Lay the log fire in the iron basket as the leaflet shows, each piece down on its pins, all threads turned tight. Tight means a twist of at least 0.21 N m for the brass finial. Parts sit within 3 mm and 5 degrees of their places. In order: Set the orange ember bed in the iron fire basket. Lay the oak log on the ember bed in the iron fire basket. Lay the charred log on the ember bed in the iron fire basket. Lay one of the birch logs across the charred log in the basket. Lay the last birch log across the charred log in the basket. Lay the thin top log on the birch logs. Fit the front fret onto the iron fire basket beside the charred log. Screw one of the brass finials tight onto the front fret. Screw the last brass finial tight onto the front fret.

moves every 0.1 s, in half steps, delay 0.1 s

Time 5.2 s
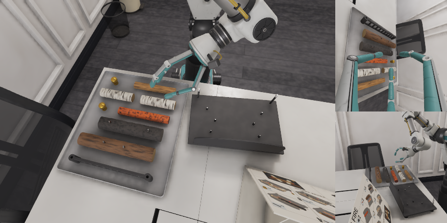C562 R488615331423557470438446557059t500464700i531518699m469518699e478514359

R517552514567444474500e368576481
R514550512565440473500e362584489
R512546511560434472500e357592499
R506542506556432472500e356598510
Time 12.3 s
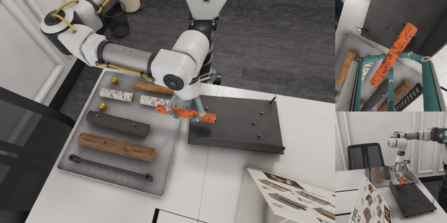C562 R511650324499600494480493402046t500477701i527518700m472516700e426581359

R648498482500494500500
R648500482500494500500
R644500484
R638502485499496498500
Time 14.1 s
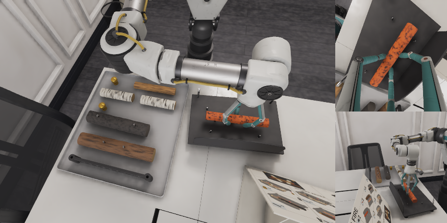C562 R554654318499600493486493401046t500477701i527518700m472516700e468583341

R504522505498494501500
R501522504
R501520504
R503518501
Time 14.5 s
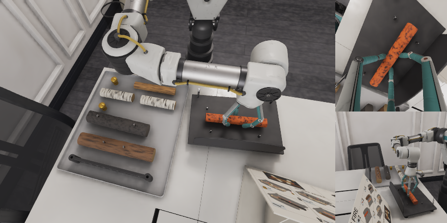C562 R554657319499600492489492401046t500477701i527518700m472516700e468584341

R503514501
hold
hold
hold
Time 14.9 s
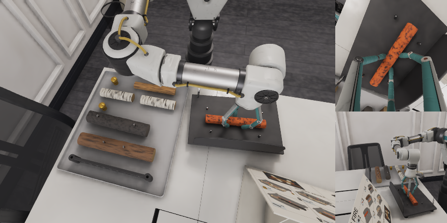C562 R555659319499600492489492401046t500477701i527518700m472516700e468585341

Rt500485500i512507500m488507500
Rt500485499i524514501m476514501
Rt500484499i524514501m476514501
R501500502t500492499i525514498m476515498
Rt500501500i521511498m480512498
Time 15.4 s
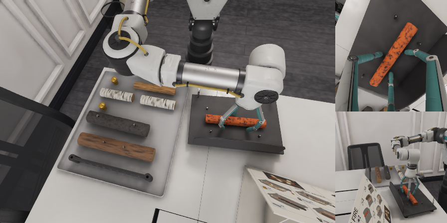C562 R555660319499600492489492401088t500462700i548530701m451528701e468585341

Rt500506500i515507499m486508499
Rt500506500i506502500m495503500
hold
hold
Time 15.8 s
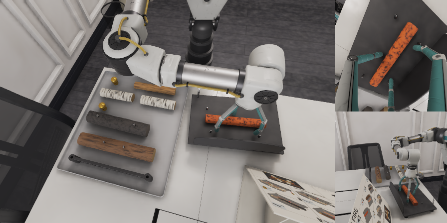C562 R554660319499600492489492401117t500465700i568540699m431540699e468586341

hold
R503466501
R499436503494500500500
R482424502480500498500
R459434503467500496500
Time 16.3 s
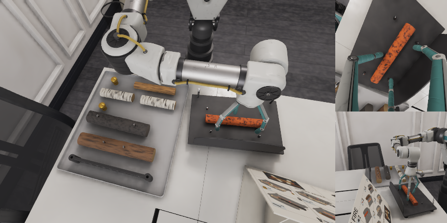C562 R554653318500599489489489401116t500466700i568540699m431540699e467582341

R435454502456500495500
R423468501452500494500
R416478499449500493500
R410486499449502493500
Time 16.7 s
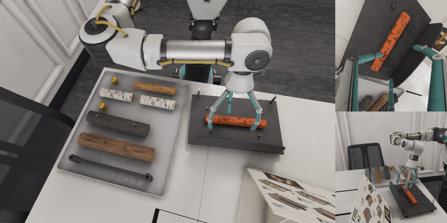C562 R543647317502594466488466407116t500466700i568540699m431540699e453576344

R406490496448502494500
R402492495448502494500
R398496497449502493500
R391496495449502491500
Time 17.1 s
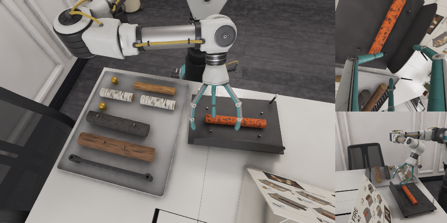C562 R528645314505580441485442420116t500466700i568540699m431540699e436575352

R385500495449500491500
R378500493451502490500
R371498491462502491500
R364498487
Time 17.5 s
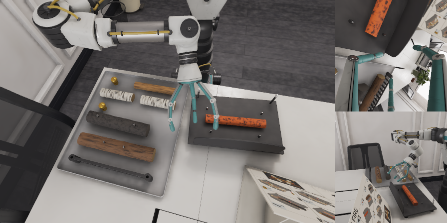C562 R512644311508564424482426435116t500466700i568540699m431540699e422577362

R358496482495504497500
R355496479513504500500
R358494476528506502500
R363492472539508504500
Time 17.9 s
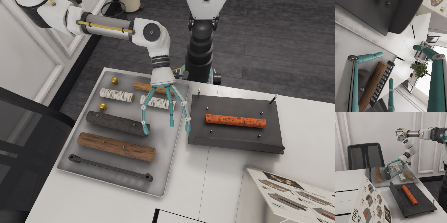C562 R489644309508562422480424438116t500466700i568540699m431540699e403576384

R371490472545508504500e463460581
R378488472548508506500e476464556
R382488472550508505500
R387490473551508507500
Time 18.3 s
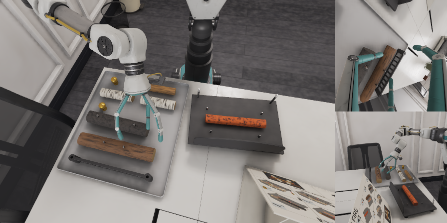C562 R468645306503579439479440423116t500466700i568540699m431540699e395569399

R393494473551508509500
R398498476551508509500
R407502479549508510500
R419508482545506509500
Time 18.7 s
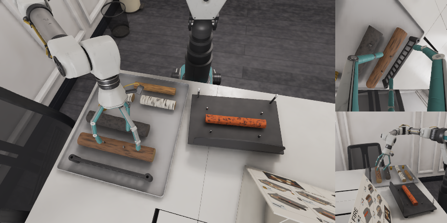C562 R450645303497593462477463410116t500466700i568540699m431540699e396566398

R444506488532504507500
R471504495
hold
hold
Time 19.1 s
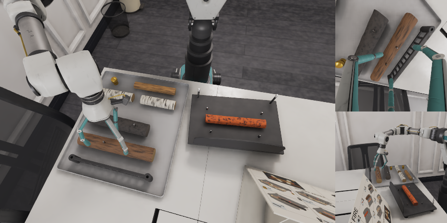C562 R441647302494597479476478406116t500466700i568540699m431540699e398566392

hold
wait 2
R498514492510500497500
R495532485519502494500
R494552481530502490500e531518444
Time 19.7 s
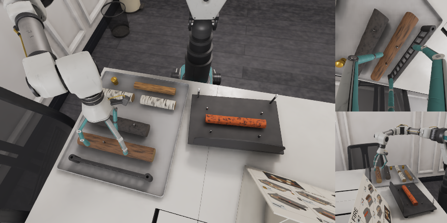C562 R441647302493598480476479405116t500466700i568540699m431540699e399566391

R495564485532500490500e536520440
R497562490525500492500e529524453
R501554496e518524471
R501544502
